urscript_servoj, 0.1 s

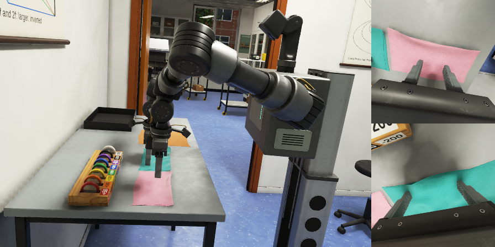R joints 105 1 -122 88 -58 16 -5, 535 -46 14, 1 0 -100, 5 -100 0, 108. L joints 115 23 -126 116 -58 11 2, 476 193 61, 0 0 -100, -7 100 0, 48. Torso joints 688. Base. Camera 406 1113 464, -1 -97 -25, -100 -1 9
servoj([1.8327, 0.0138, -2.1378, 1.5370, -1.0148, 0.2728, -0.0926]) # right
rq_move(5) # right
servoj([2.0155, 0.4094, -2.1946, 2.0195, -1.0087, 0.1870, 0.0339]) # left
rq_move(143) # left
set_torso([0.688])
set_base([0.000, 0.000, 0.0000])

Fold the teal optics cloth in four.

servoj([1.8462, 0.0211, -2.1285, 1.5488, -1.0238, 0.2894, -0.0899]) # right
rq_move(12) # right
servoj([2.0160, 0.4096, -2.1944, 2.0204, -1.0089, 0.1870, 0.0345]) # left
